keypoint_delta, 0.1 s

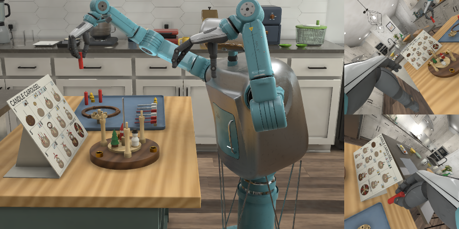R -384 294 1796, 0 100 -1, -84 0 -54, 9, tips 15 34 124, 24 57 126, 6 59 126. L 66 245 1249, -25 97 3, 96 26 -12, 96, tips 15 12 123, 21 -106 124, 4 -106 125. Base. Camera 626, 0 30 96, 100 0 0

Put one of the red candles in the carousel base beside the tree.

R514476456490500499507500506t501513496i499493498m500494497 L500500499 B500500500
